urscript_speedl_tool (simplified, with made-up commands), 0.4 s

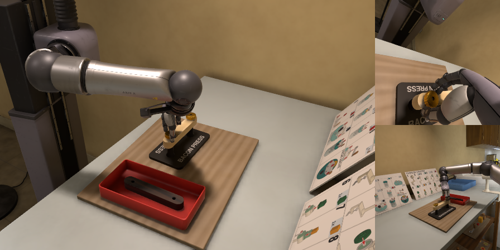R -32 467 682, 0 100 0, -23 0 97, 34, tips 12 16 104, 20 63 105, 6 63 105, -8 33 56. Base. Camera 559, 1 54 84, 100 -3 0

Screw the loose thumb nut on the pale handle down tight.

speedl(in_tool([0.001, 0.000, -0.001, -0.01, 0.00, 0.04]), a=5)
rq_move(175)
set_thumb([0.002, 0.011, 0.000])
set_index([-0.001, -0.010, 0.000])
set_middle([0.000, -0.012, 0.000])
set_ring([0.000, 0.000, 0.000])
set_base([0.000, 0.000, 0.000])
